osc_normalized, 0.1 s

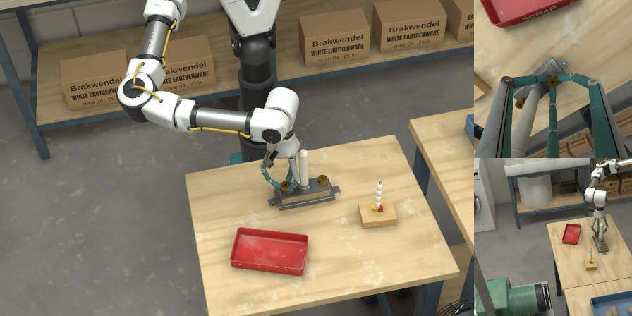R 499 -63 64, 0 0 -100, -96 -28 0, 20, tips 0 -18 199, 13 9 199, -14 7 199. Camera 1693 -390 1519, -67 12 -73, 26 96 -8

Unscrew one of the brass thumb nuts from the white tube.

[0.000, 0.000, 0.000, 0.000, 0.001, 0.280, 0.94, 0.000, 0.000, 0.000, 0.000, 0.000, 0.000, 0.000, 0.000, 0.000]
